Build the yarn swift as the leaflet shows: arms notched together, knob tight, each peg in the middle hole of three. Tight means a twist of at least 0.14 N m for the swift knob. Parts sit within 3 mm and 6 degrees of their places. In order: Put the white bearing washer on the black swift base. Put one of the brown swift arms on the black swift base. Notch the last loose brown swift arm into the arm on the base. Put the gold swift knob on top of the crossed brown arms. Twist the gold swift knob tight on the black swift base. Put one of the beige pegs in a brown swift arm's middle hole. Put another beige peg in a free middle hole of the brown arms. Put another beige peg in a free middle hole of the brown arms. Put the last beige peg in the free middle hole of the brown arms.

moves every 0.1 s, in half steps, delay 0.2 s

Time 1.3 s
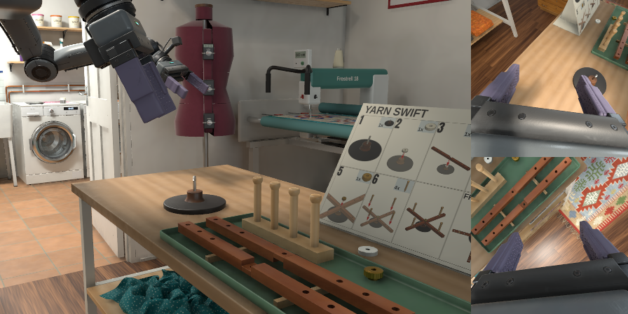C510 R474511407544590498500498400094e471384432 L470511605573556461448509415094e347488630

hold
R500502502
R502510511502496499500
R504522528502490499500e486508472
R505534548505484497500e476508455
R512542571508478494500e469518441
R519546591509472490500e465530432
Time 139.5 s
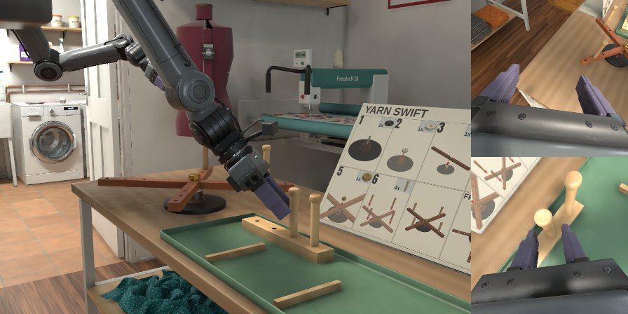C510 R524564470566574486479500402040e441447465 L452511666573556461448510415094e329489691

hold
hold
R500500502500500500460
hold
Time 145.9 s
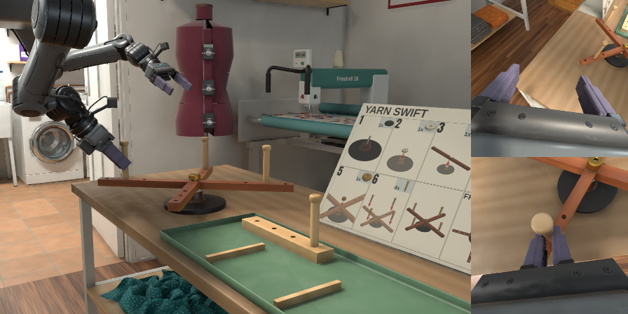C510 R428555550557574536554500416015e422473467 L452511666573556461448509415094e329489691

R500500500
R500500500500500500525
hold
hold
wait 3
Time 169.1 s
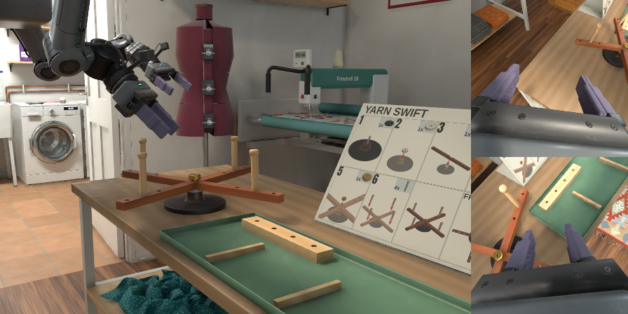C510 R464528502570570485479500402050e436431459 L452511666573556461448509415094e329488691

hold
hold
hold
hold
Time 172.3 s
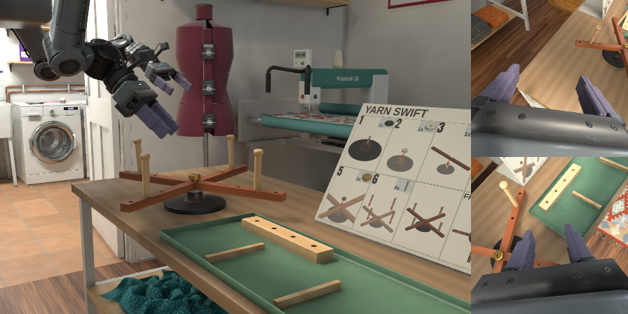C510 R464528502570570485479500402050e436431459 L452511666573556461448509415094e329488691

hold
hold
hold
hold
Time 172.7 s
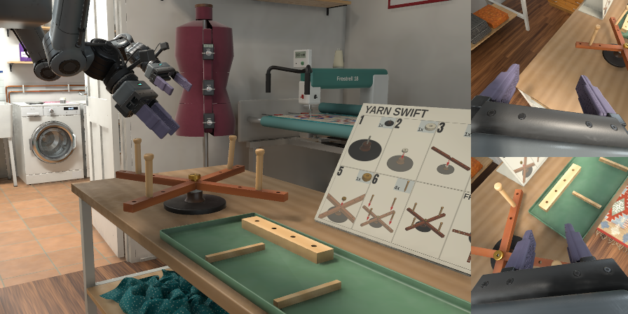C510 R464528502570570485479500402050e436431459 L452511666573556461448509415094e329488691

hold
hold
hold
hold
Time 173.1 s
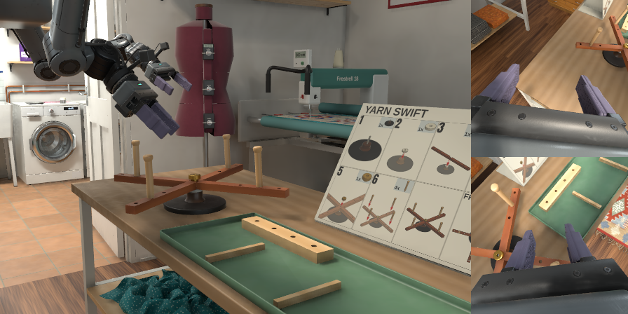C510 R464528502570570485479500402050e436431459 L452511666573556461448509415094e329488691

hold
hold
hold
hold
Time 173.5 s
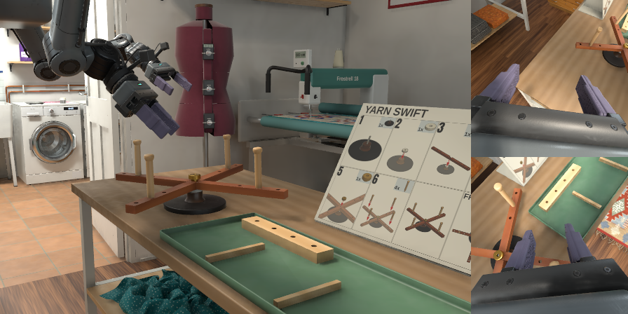C510 R464528502570570485479500402050e436431459 L452511666573556461448509415094e329488691

hold
hold
hold
hold
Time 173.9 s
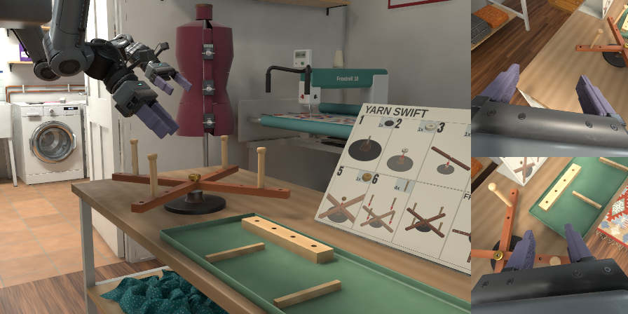C510 R464528502570570485479500402050e436431459 L452511666573556461448509415094e329488691

hold
hold
hold
hold
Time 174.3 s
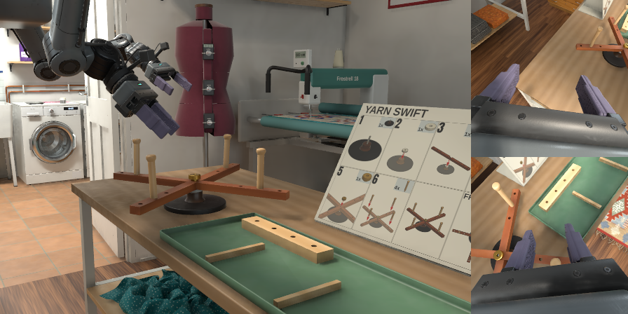C510 R464528502570570485479500402050e436431459 L452511666573556461448509415094e329488691

hold
hold
hold
hold
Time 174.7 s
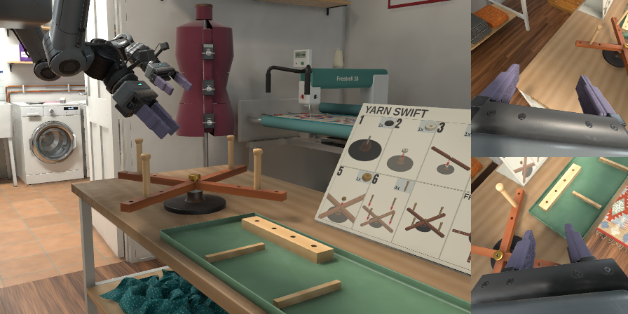C510 R464528502570570485479500402050e436431459 L452511666573556461448509415094e329488691

hold
hold
hold
hold
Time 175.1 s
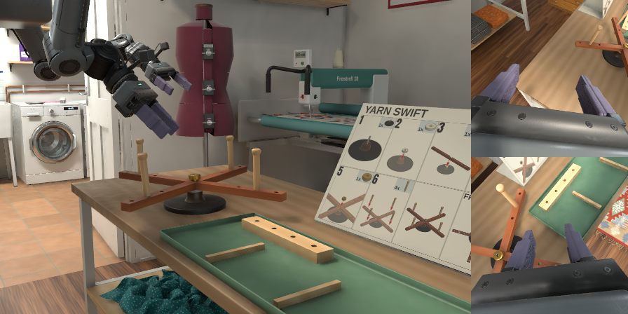C510 R464528502570570485479500402050e436431459 L452511666573556461448509415094e329488691

hold
hold
hold
hold
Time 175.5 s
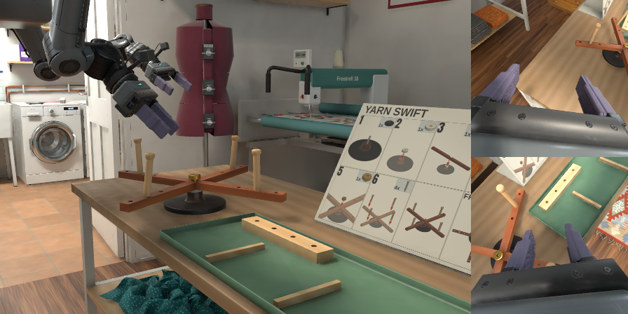C510 R464528502570570485479500402050e436431459 L452511666573556461448509415094e329488691

hold
hold
hold
hold
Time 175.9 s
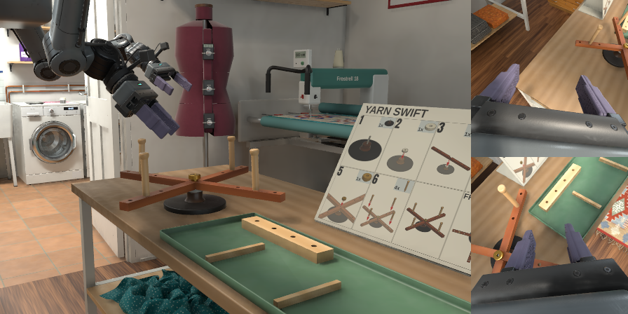C510 R464528502570570485479500402050e436431459 L452511666573556461448509415094e329488691

hold
hold
hold
hold
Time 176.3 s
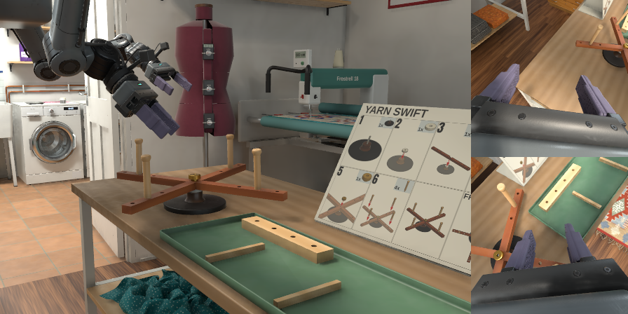C510 R464528502570570485479500402050e436431459 L452511666573556461448509415094e329488691

hold
hold
hold
hold
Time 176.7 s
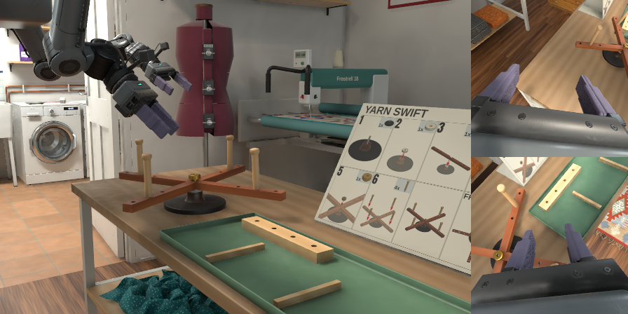C510 R464528502570570485479500402050e436431459 L452511666573556461448509415094e329488691

hold
hold
hold
hold
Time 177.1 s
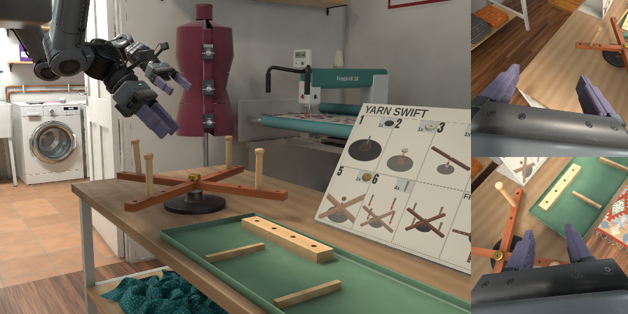C510 R464528502570570485479500402050e436431459 L452511666573556461448509415094e329488691

hold
hold
hold
hold
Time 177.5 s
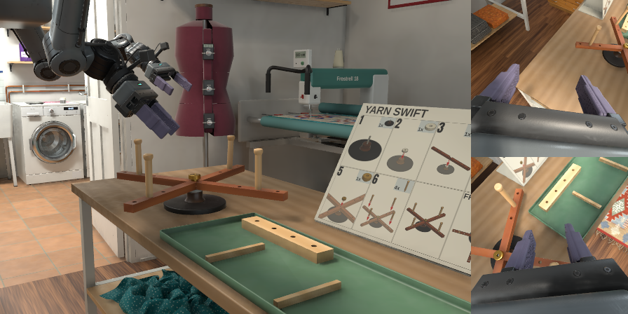C510 R464528502570570485479500402050e436431459 L452511666573556461448509415094e329488691

hold
hold
hold
hold
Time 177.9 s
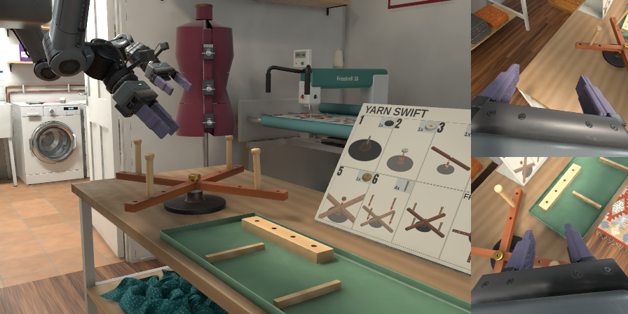C510 R464528502570570485479500402050e436431459 L452511666573556461448509415094e329488691

hold
hold
hold
hold
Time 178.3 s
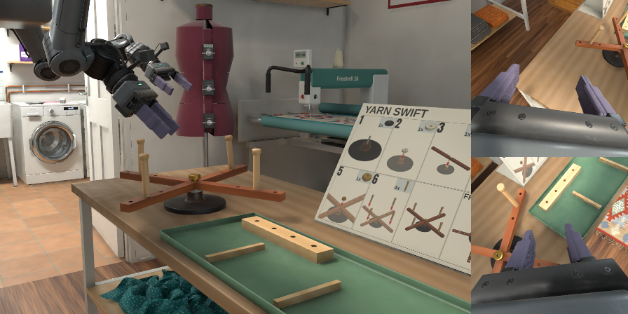C510 R464528502570570485479500402050e436431459 L452511666573556461448509415094e329488691

hold
hold
hold
hold
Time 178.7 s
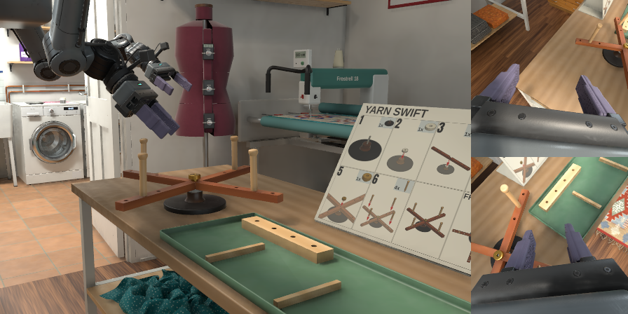C510 R464528502570570485479500402050e436431459 L452511666573556461448509415094e329488691

hold
hold
hold
hold
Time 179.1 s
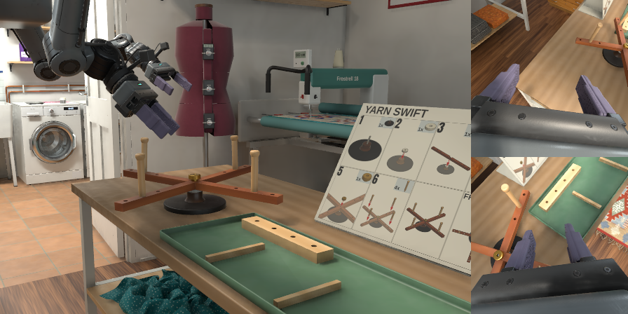C510 R464528502570570485479500402050e436431459 L452511666573556461448509415094e329488691

hold
hold
hold
hold
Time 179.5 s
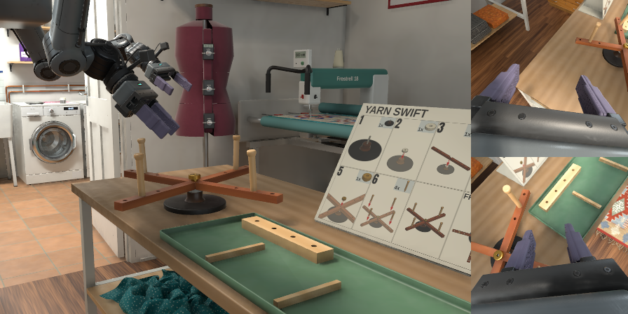C510 R464528502570570485479500402050e436431459 L452511666573556461448509415094e329488691

hold
hold
hold
hold
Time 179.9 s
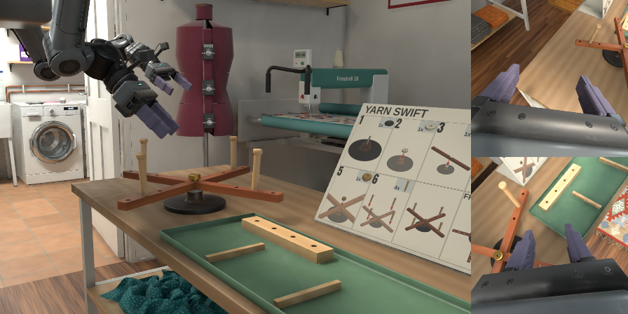C510 R464528502570570485479500402050e436431459 L452511666573556461448509415094e329488691

hold
hold
hold
hold
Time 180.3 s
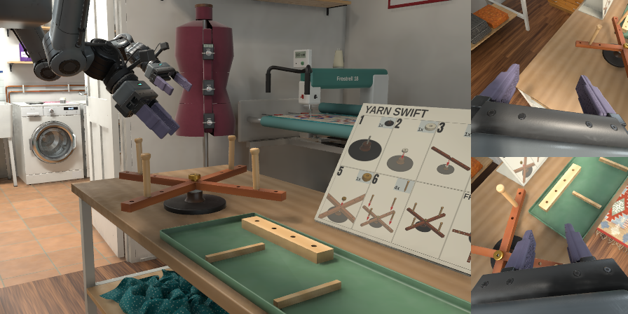C510 R464528502570570485479500402050e436431459 L452511666573556461448509415094e329488691

hold
hold
hold
hold
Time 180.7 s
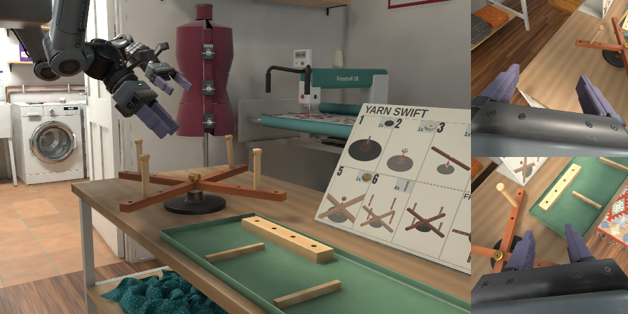C510 R464528502570570485479500402050e436431459 L452511666573556461448509415094e329488691

hold
hold
hold
hold
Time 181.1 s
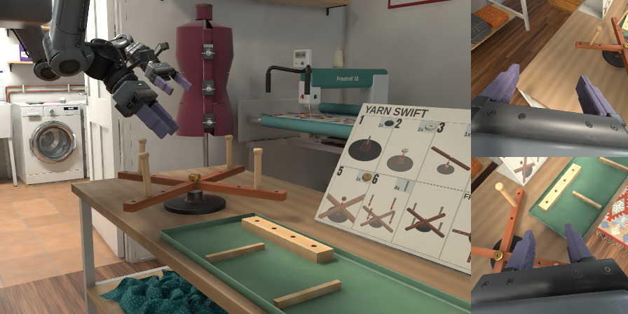C510 R464528502570570485479500402050e436431459 L452511666573556461448509415094e329488691

hold
hold
hold
hold
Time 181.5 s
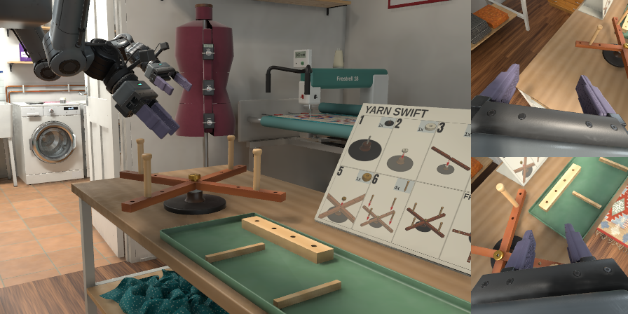C510 R464528502570570485479500402050e436431459 L452511666573556461448509415094e329488691

hold
hold
hold
hold
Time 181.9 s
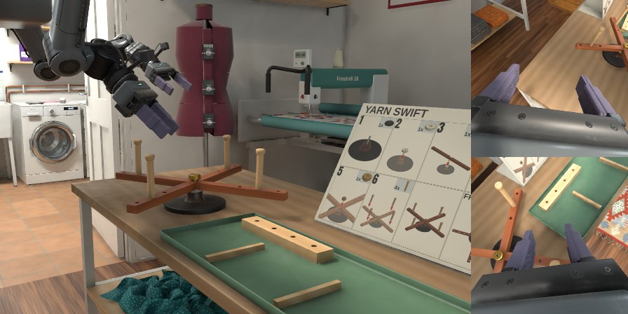C510 R464528502570570485479500402050e436431459 L452511666573556461448509415094e329488691

hold
hold
hold
hold
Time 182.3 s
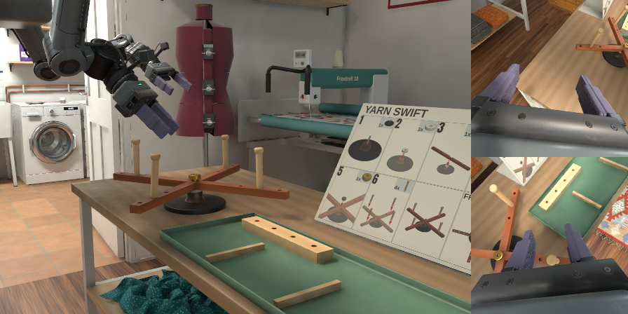C510 R464528502570570485479500402050e436431459 L452511666573556461448509415094e329488691

hold
hold
hold
hold
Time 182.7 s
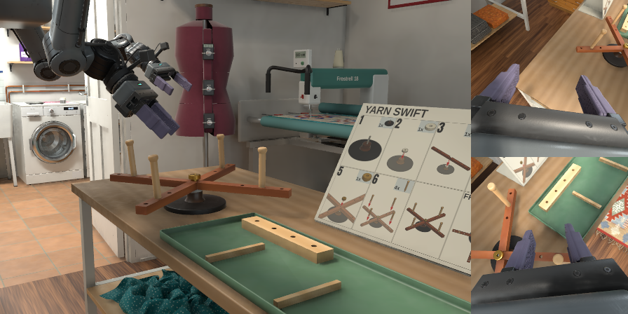C510 R464528502570570485479500402050e436431459 L452511666573556461448509415094e329488691

hold
hold
hold
hold
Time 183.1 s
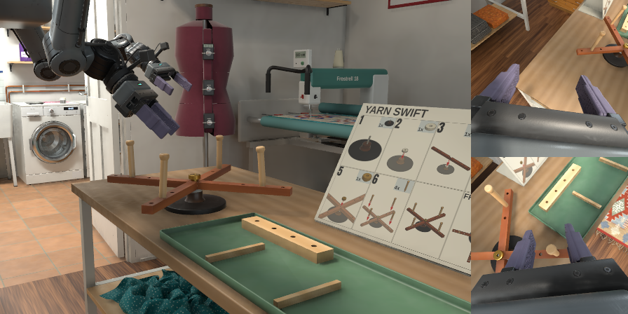C510 R464528502570570485479500402050e436431459 L452511666573556461448509415094e329488691

hold
hold
hold
hold
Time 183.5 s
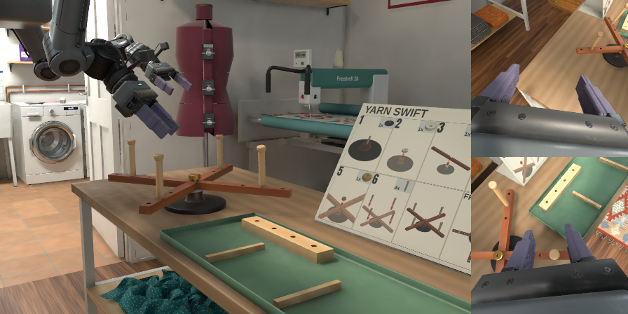C510 R464528502570570485479500402050e436431459 L452511666573556461448509415094e329488691

hold
hold
hold
hold
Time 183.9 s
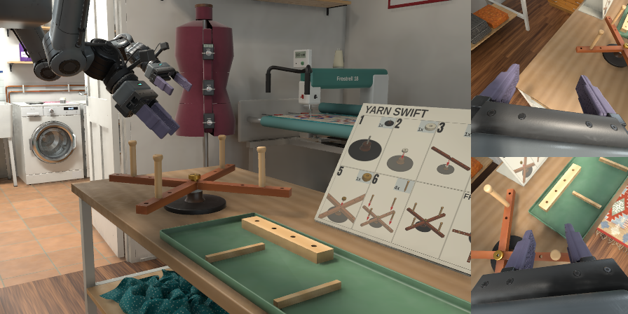C510 R464528502570570485479500402050e436431459 L452511666573556461448509415094e329488691

hold
hold
hold
hold
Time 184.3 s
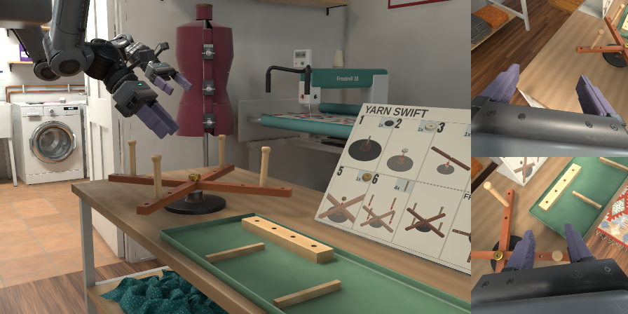C510 R464528502570570485479500402050e436431459 L452511666573556461448509415094e329488691

R516506518500502500516
R532514537500504500500
R545522554502506500500
R551532564501506502500
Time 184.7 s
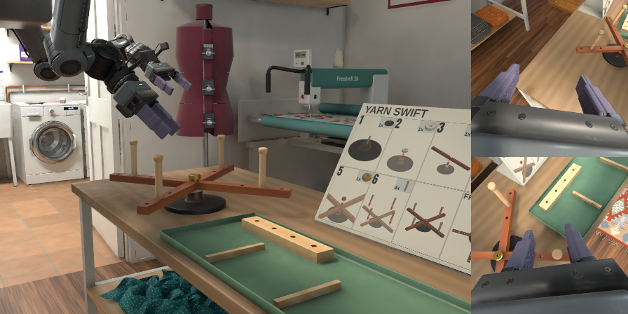C510 R465529504570570484478500402050e436433459 L452511666573556461448509415094e329488691

R554536566500506502500e505540512
R552536566500506502500e498548510
R550536566501506502500e484570508
R547542561501506502500e473598518
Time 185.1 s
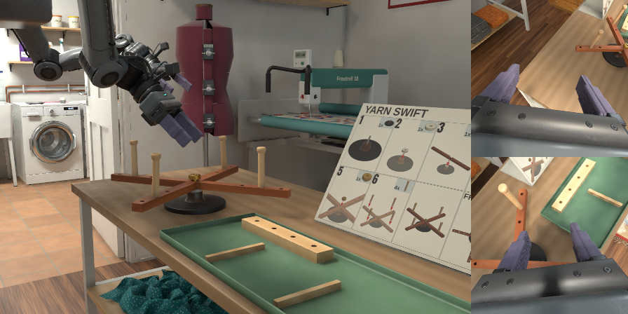C510 R476535516568571481474500403066e436442461 L452511666573556461448510415094e329489691

R547546563501506502500
R545548562501504502500
R539544551500504500500
R527540533500502500500
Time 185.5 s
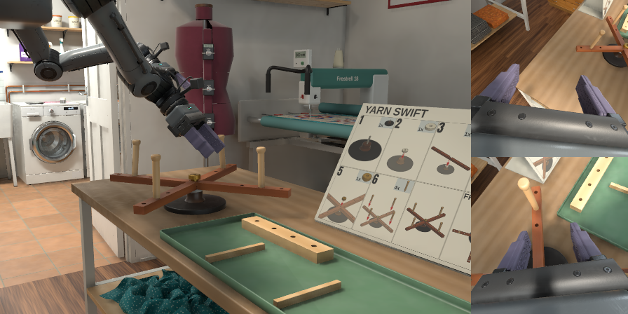C510 R488544530566571478468500405066e432462466 L452511666573556461448510415094e329489691

R512540517
R501540504
R500526500
hold
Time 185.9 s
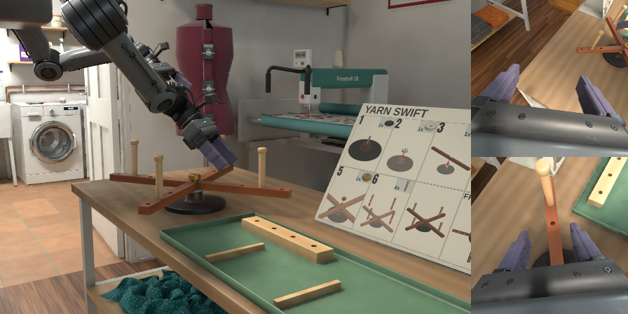C510 R494553538566572477467500406066e434473475 L452511666573556461448510415094e329489691

hold
hold
hold
R500510500500502500500
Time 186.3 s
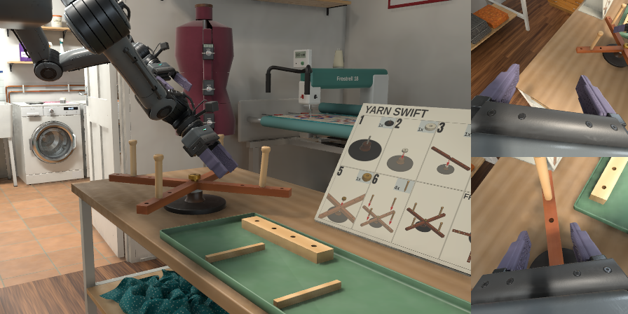C510 R494557538566572477467500406066e435474476 L452511666573556461448510415094e329489691

R498520500
R498524500500502500500
R499524498
R499524498500502500500
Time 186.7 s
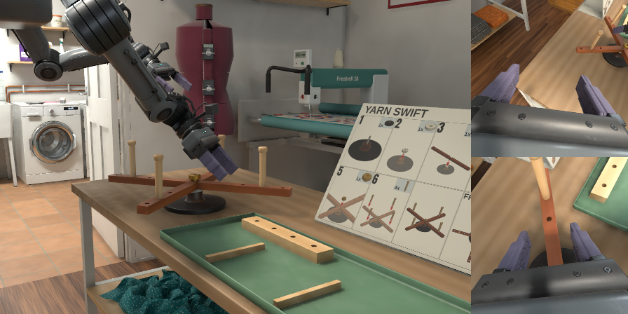C510 R494559538566572476466500406066e435474477 L452511666573556461448510415094e329489691

R500522500
R500514502
hold
hold
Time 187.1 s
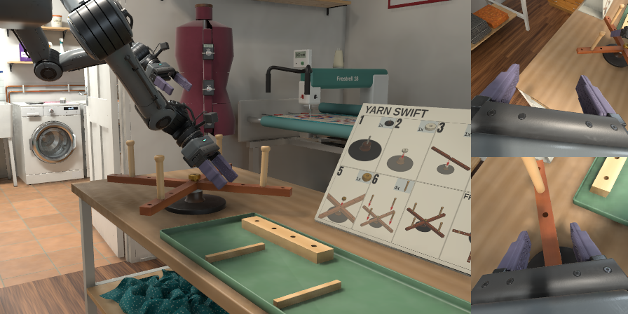C510 R494564538565572475465500406066e435477479 L452511666573556461448510415094e329489691

hold
R500500500500500500460
R500500500500500500460
R500500498500500500460
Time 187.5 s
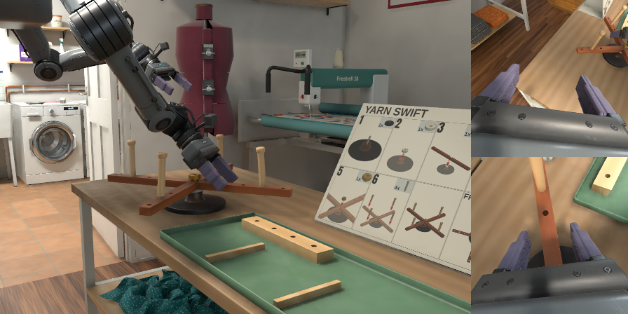C510 R494565538565572475465500406066e435477479 L452511666573556461448509415094e329489691

hold
R500500500500500500470
hold
hold
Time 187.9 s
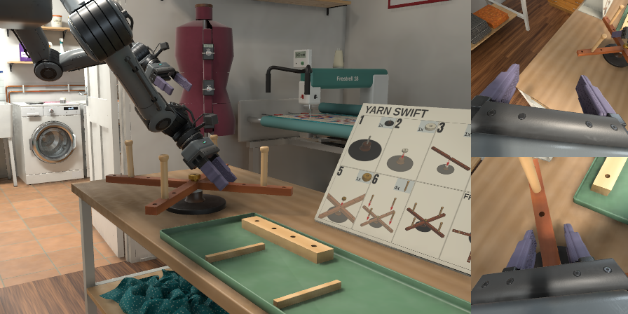C510 R494565538565572475465500406040e435477479 L452511666573556461448509415094e329489691

hold
hold
R500500500500500500497
hold
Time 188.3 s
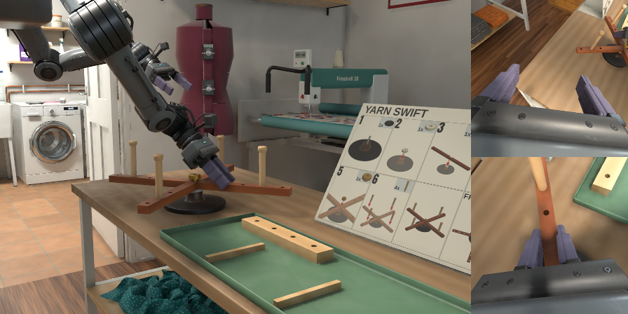C510 R494565538565572475465500406026e435477479 L452511666573556461448509415094e329489691

hold
hold
hold
hold
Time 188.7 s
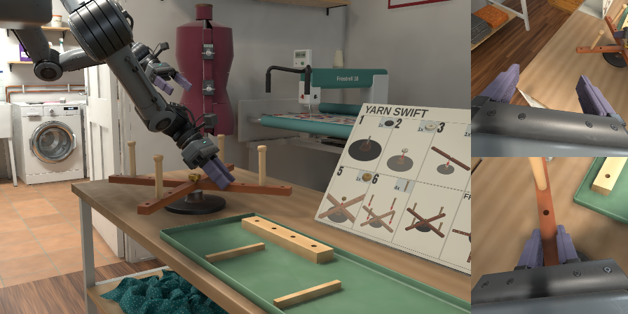C510 R494565538565572476465500406026e435477479 L452511666573556461448509415094e329489691

hold
hold
R500500500500500500503
R500500500500500500497
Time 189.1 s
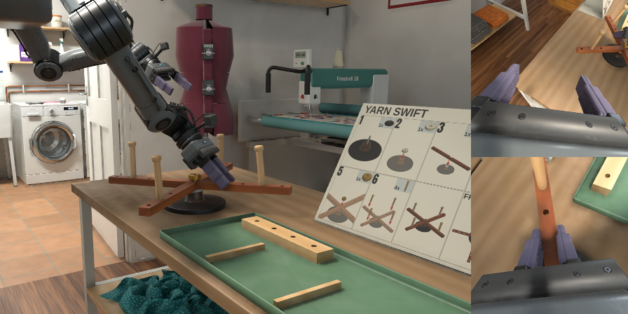C510 R494565538565572476465500406026e435477479 L452511666573556461448509415094e329489691

hold
hold
R500498500500500500495
R500498500500500500497
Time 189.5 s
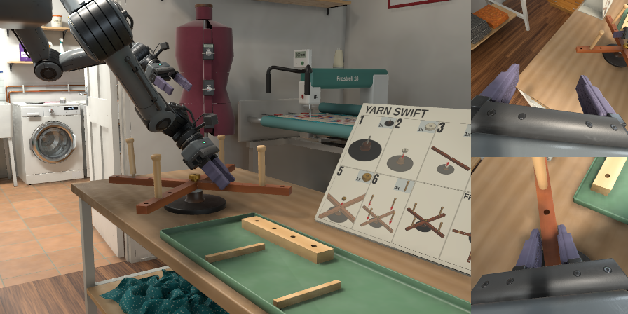C510 R494565538565572475465500406029e435477479 L452511666573556461448509415094e329489691

hold
hold
hold
hold
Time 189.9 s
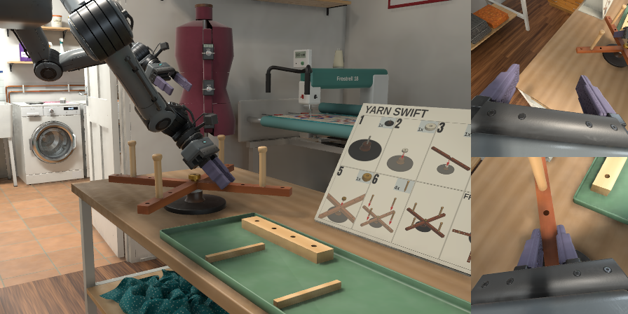C510 R494565538565572475465500406026e435477479 L452511666573556461448509415094e329489691

R500500500500500500524
hold
hold
hold
